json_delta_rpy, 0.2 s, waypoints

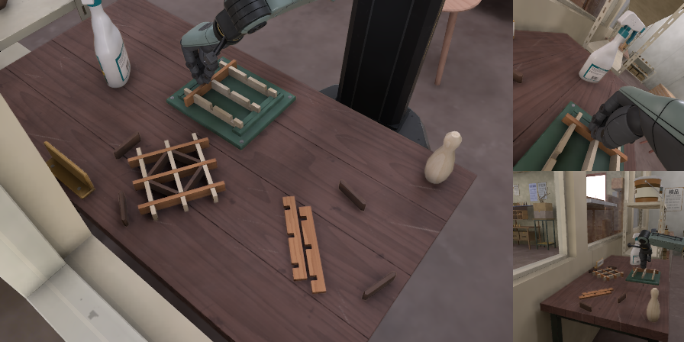R 532 -245 57, -3 -3 -100, -14 -99 4, 0, tips 20 52 147, 31 60 150, 9 60 148, -13 51 68. Base. Camera 1151 296 777, -50 -33 -80, -52 85 -2

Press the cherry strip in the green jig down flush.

{"arm": {"position": {"x": 2.9, "y": -0.9, "z": -4.6}, "rotation": {"roll": -0.1, "pitch": -0.2, "yaw": 0.0}, "thumb": {"thumb_x": 2.5, "thumb_y": 23.5, "thumb_z": -11.0}, "index": {"index_x": -4.1, "index_y": -11.8, "index_z": -5.4}, "middle": {"middle_x": -2.0, "middle_y": -10.4, "middle_z": -5.4}, "ring": {"ring_x": 0.0, "ring_y": -0.3, "ring_z": -0.2}}, "base": {"forward": -0.1, "left": 0.0, "turn_left": 0.0}}
